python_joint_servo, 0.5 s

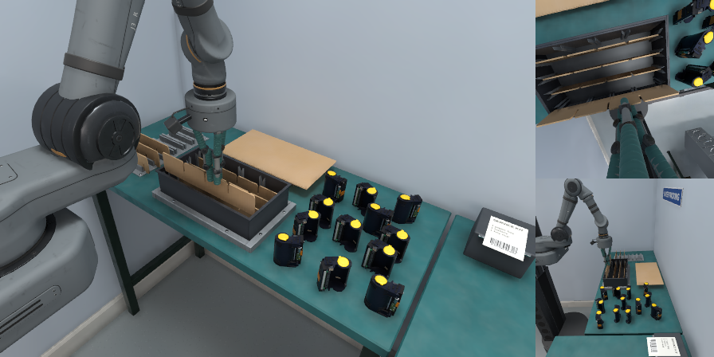R joints 9 -13 21 135 -7 28 -32, 478 -4 137, 0 0 -100, 49 -87 0, 7. Torso joints 799. Base. Camera -11 -466 613, 68 45 -58, 57 -82 4
arm.servo_j([0.149, -0.225, 0.368, 2.356, -0.128, 0.481, -0.552])
arm.gripper.move(0.007)
torso.move(0.799)
base.move(0.000, 0.000, 0.000)

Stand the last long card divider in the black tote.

arm.servo_j([0.147, -0.224, 0.421, 2.377, -0.105, 0.392, -0.528])
arm.gripper.move(0.000)
